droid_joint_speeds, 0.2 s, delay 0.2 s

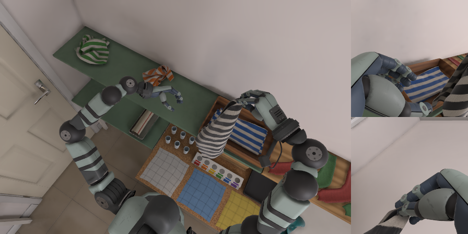R joints 151 17 86 31 38 -59 -65, 469 -47 960, 33 70 -63, 27 58 77, 0, tips 10 38 105, 18 40 105, 3 42 107, -11 38 102. L joints 147 55 72 89 40 -46 -3, 482 153 720, -17 -85 -50, -98 20 1, 37, tips 13 -15 105, 17 -64 106, 4 -65 105, -11 -65 102. Torso joints 837. Base. Camera 128 -4 1431, 39 17 -91, 51 -86 6

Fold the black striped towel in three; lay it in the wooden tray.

[0.00, -0.01, -0.02, -0.02, -0.02, -0.02, 0.01, 1.00, 0.000, 0.000, 0.000, 0.000, 0.000, 0.000, 0.000, 0.000, 0.000, 0.000, 0.000, 0.000, 0.00, 0.00, 0.00, 0.00, 0.00, 0.00, 0.00, 0.54, 0.000, 0.000, 0.000, 0.000, 0.000, 0.000, 0.000, 0.000, 0.000, 0.000, 0.000, 0.000, 0.000, 0.000, 0.000, 0.00]
